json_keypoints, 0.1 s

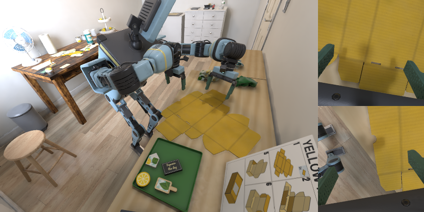R 408 32 125, 7 6 -100, 99 -10 6, 110. L 636 87 134, -6 -33 -94, -99 16 0, 110. Base. Camera 836 -555 594, -53 54 -66, 75 66 -7
{"right": {"points": [399.9, 25.7, 244.3, 343.7, 38.8, 120.6, 472.8, 26.1, 129.0]}, "left": {"points": [643.1, 127.3, 247.0, 572.2, 97.9, 134.1, 700.4, 76.6, 134.0]}, "base": [0.0, 0.0, 0.000]}

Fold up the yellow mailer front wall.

{"right": {"points": [397.8, 23.7, 245.8, 336.4, 35.1, 124.5, 464.9, 15.9, 127.2]}, "left": {"points": [643.1, 127.2, 246.8, 572.2, 97.8, 134.0, 700.4, 76.6, 133.8]}, "base": [0.0, -0.1, 0.000]}
